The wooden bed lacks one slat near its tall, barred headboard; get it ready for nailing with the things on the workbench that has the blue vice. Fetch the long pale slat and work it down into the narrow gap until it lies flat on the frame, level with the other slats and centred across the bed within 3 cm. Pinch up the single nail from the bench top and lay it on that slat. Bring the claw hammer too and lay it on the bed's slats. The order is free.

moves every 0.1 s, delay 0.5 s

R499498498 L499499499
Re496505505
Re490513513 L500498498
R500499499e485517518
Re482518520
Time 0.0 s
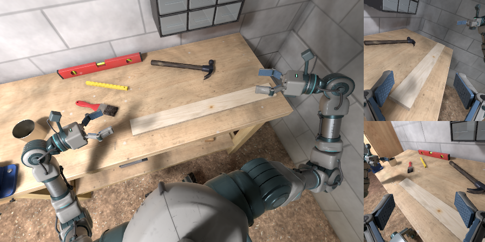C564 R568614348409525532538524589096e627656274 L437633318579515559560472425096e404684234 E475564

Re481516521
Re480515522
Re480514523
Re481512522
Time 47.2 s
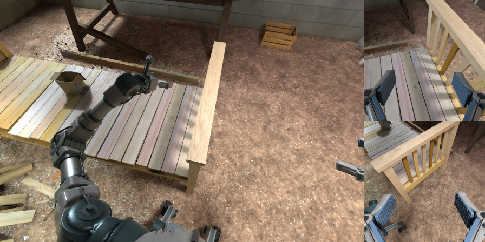C558 R613604294455559567583499556096e637627200 L480640397546556569583500444092e398643315 E526557

R500479499e498480502 L500479499e505481500
R500479499e498480503 L500479499e505481500
R500480499499500500500e498480502 L499480499e504481500
R499480499e498480502 L499480499e504481500
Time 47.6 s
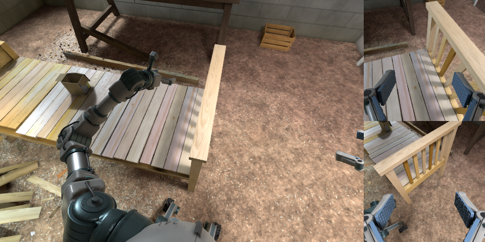C558 R616605301455559567583499556096e639627205 L483640403546556569583501444092e402643320 E526557

R499481500e498480502 L499481500499500501500e504481500
R500483500e498482500 L499483500e504482499
R500486499e498484499 L500486499500500500500e503485499
R499490499e499489500 L500490499e502491499
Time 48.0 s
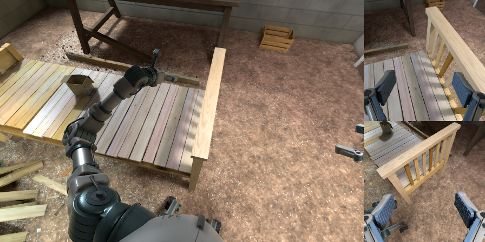C558 R619605306455559567583499556096e640627210 L486641408546556569583501444092e405644325 E526557

R499494499e499495502 Le503496501
hold
hold
hold
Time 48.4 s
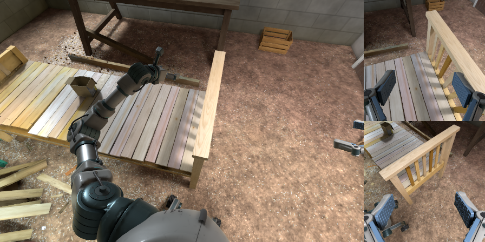C558 R621607310455559566582500557096e642627214 L488643412545557568583501444092e407644328 E526557

hold
R499498499 E495500
E474498
E443496
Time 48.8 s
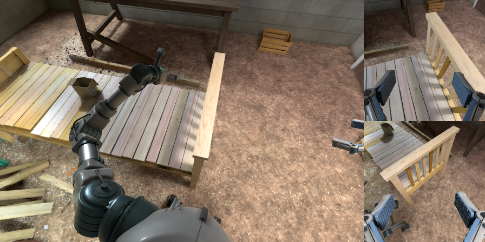C558 R622608311455559566583500556096e642628215 L488644414545557569583501444092e408645329 E526557

E410493
E390492
E387491
E403493
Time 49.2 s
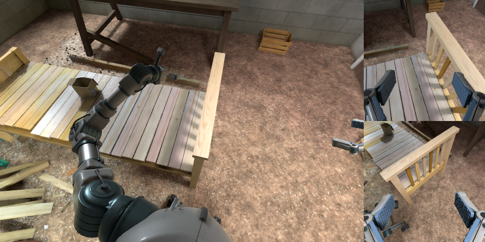C558 R621608312454559566582500557096e642628215 L488644414545557569583501445092e408645328 E526557

E435495
hold
hold
hold
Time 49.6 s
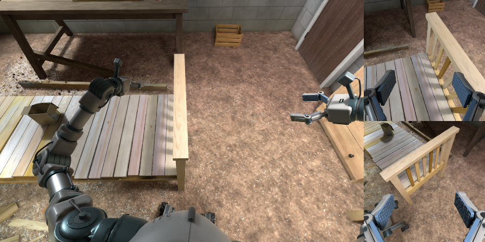C556 R591608344436559549561500579096e641628258 L433644400522557579596501473092e383645294 E508556

hold
hold
hold
hold
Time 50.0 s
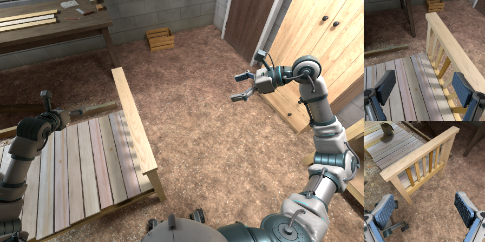C555 R548609367423559525530500595096e624628303 L381645366494557582600501507092e369646249 E488554

B500498499
B500495498
B500491497
B501487495
B501483493
B501479492
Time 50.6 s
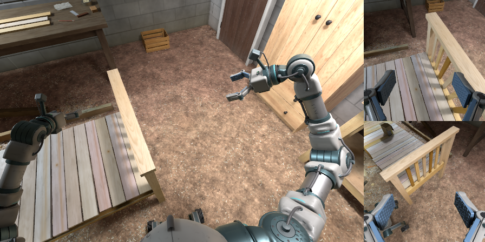C555 R547609367423559524530500596096e623628304 L379645365493557582600501508092e369646248 E487554

B501476490
B501472488
B501468487
B501465486
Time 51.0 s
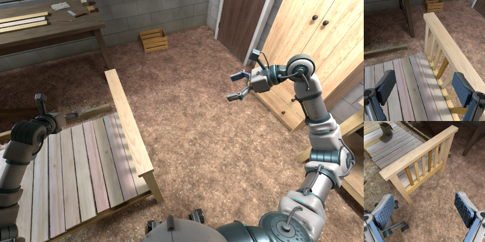C555 R548609367423560524530500596096e625628305 L380645365493557582600500508092e371646249 E487554

B501462484
B501458482
B501454481
B501451480
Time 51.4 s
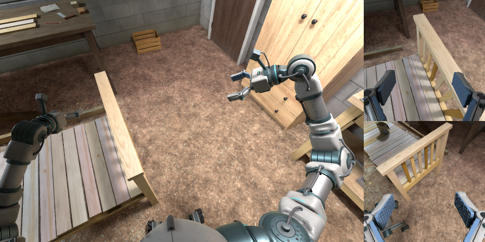C555 R548609367423559524530500595096e625629304 L381645365493557582600501508092e371646249 E487554

B501448479
B502445478
B502443477
B501440475
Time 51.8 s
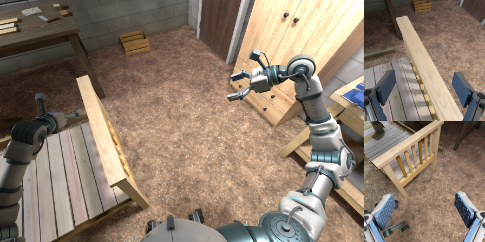C555 R548609367423559524530500595096e625628304 L381645365493557582600501508092e371646249 E487554

B501438474
B501436473
B501434473
B501431472
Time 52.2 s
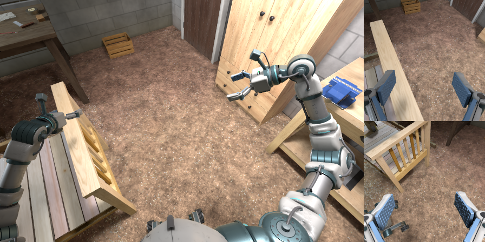C555 R548609367423559524530500595096e625628304 L380645365493557582600501508092e371646249 E487554

B502429471
B502428470
B501427470
B501426470
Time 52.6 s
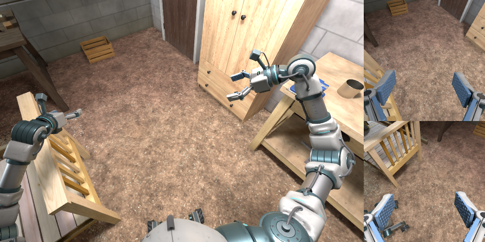C555 R548609367423559524530500595096e625628304 L380645365493557582600501508092e370646249 E487554

B501425469
B501424469
B501424469
B501423468
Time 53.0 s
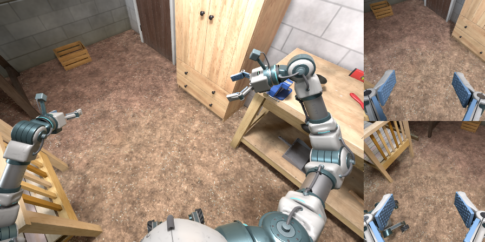C555 R548609367423559524530500595096e629628303 L380645365493557582600501508092e374646251 E487554

B501423468
B501423468
B501424469
B501425469
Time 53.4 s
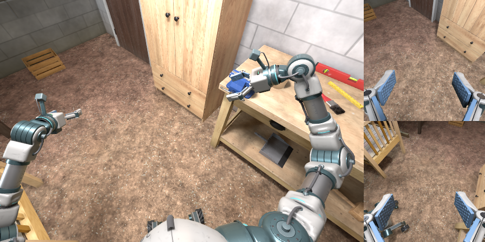C555 R548609367423559524530500595096e624628304 L380645365493557582600501508092e370646248 E487554

B502425469
B502426469
B501427470
B501428471
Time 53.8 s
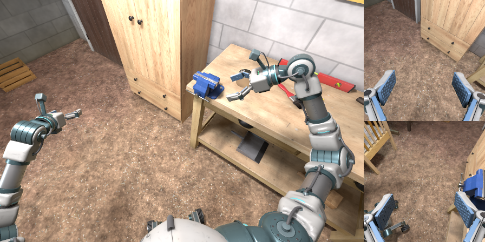C555 R547609367423559524530500595096e629628304 L380645365493557582600501508092e374646251 E487554

B501430471
B501432472
B501434473
B501435473
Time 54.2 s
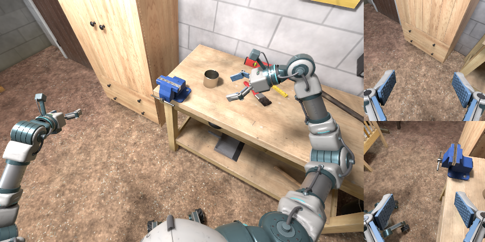C555 R547609367423559524530500596096e624628304 L380645365493557582600501508092e370646248 E487554

B501438474
B502440476
B502443477
B501446477
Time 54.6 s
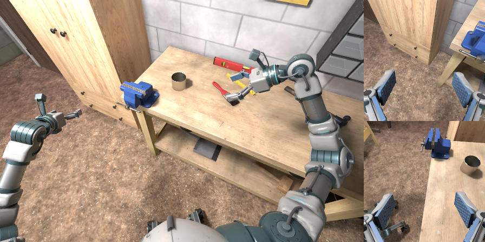C555 R547609367423559524530500596096e623628304 L379645364493557582600501508092e369646248 E487554

B501449478
R498497497500500500500 B501452480
B501455482
B501458483
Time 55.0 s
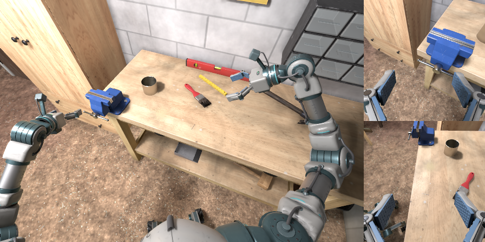C555 R547609367423559524530500596096e623628304 L379645365493557582600501508092e369646248 E487554

B501461484
B501465485
B501469487
B501472489
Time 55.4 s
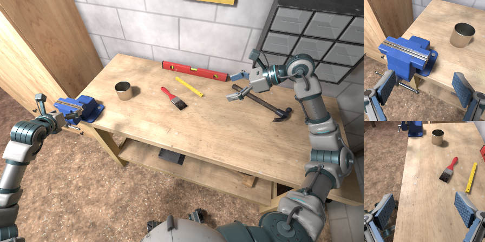C555 R547609367423559524530500596096e622628304 L379644364493557582600501508092e368646248 E487554

B501476490
B501480492
B501484493
B501488495
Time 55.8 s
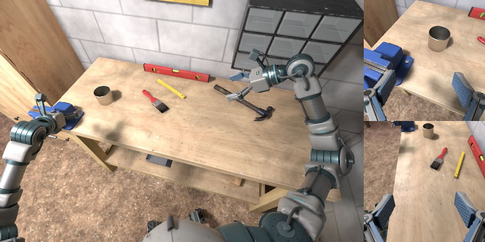C555 R547609367423559524530500596096e622628304 L379645364493557582600501508092e368646248 E487554

B500492497
B500495498
hold
hold
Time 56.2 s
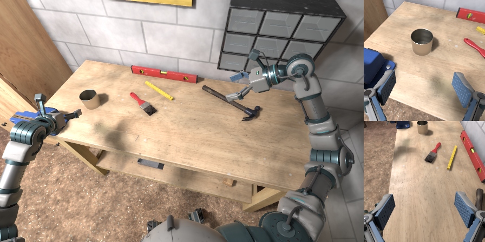C555 R546609367423559524530500596096e622628304 L379645364493557582600501508092e368646248 E487554

hold
R503502501500501500500 L505501497500501500460
R509508504500502499500 L513503496499503500460
R516516509500503499500 L523507494498506500461
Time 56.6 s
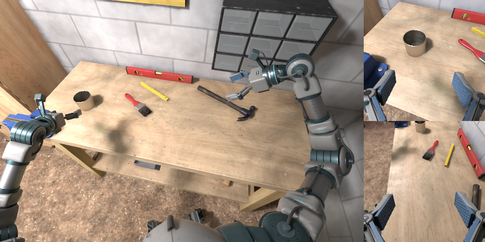C555 R546609367423559524530500596096e622628304 L379645364493557582600501508092e368646248 E487554

R522523513499505499500 L533511491498508501500
R528530517499507498500 L542515489497510501500
R532534520499507497500 L547516488497511500500
R533535521499507497500 L549516488496512500500
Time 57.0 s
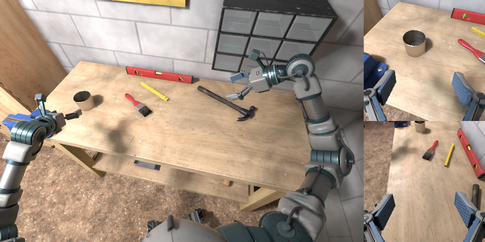C555 R548609368423559524530500595096e624629304 L380645364493557582600501508089e369646248 E487554

R533536521499508497500 L550517488496512500500
R533536521499508497500 L550517487496512500500
R533535520499508497500 L549518487496512501500
R532535520499508497500 L547518488497512500500
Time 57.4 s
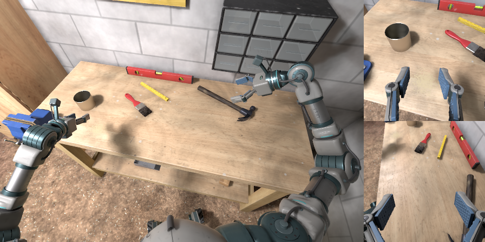C555 R557619373426561529537500593096e628630299 L394650361502560580600502496050e370648247 E487554

R532535521499508497500 L543520489497511500500
R530535520499508498500 L535521490497509500500
R528535518499507498500 L526520492498507500500
R523534514499506497500 L514516495
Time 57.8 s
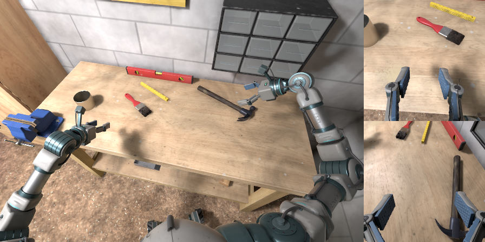C555 R571635383432564535546501589096e630632294 L415658356515564575598501479050e373653249 E487554

R516529511500505498500 L506512497
R508521506500503499500 L500506498
R503513501
R500506499500501499500
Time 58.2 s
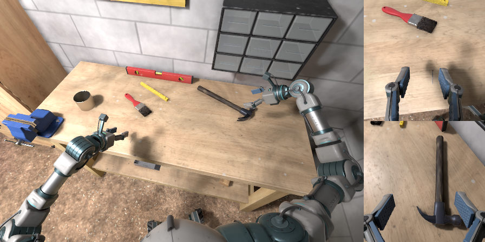C555 R585651392439567541556501583096e629635293 L433667352526567569593501464050e377658253 E487554

hold
hold
hold
R497500500500500500460 L500501500500500500472
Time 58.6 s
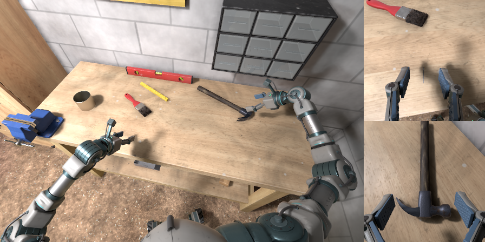C555 R593665398443569544561500579096e627639294 L438673351528568568592500461050e378661252 E487554

R494503502 L501504501
R489508506 L501509503
R485511508501501500500 L501513505499499500500
R483514509 L501514505
